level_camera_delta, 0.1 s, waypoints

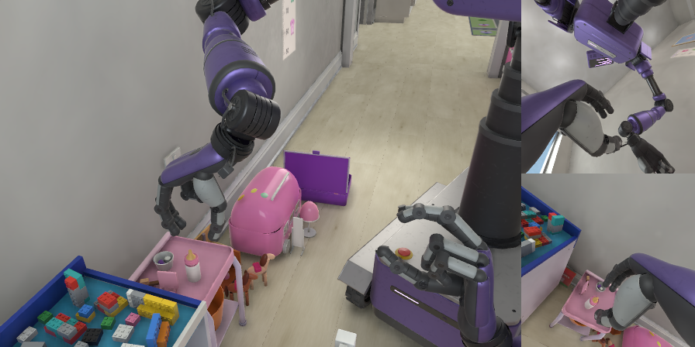R -180 619 795, -1 100 -1, -93 -1 37, 71, tips 26 33 217, 41 130 219, 11 130 219, -17 71 116, -37 69 104. L 263 559 673, -87 -30 38, -36 93 -9, 71, tips 26 -33 217, 42 -130 220, 11 -130 219, -17 -71 115, -37 -68 105. Camera 1078, -2 51 86, 100 4 0

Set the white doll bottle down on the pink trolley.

R528467491502500499499t500500500i500500500r500501499l500501498 L500500500500500500501t501501500i500500500m500499500r500500499l500501499
